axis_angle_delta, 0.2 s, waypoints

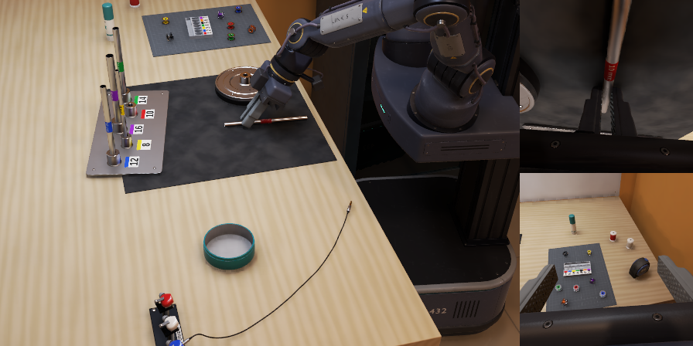R 355 -292 330, 91 -6 -40, -1 -99 12, 110. L 517 227 16, 56 5 -83, -8 100 0, 9. Camera 599 1550 945, -6 -77 -63, -100 8 0

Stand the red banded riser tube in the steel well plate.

right position: 0.1 0.0 0.0
left position: 0.0 0.1 -0.1; rotation: -0.29 0.36 -0.89 0.3; gripper: 0.0
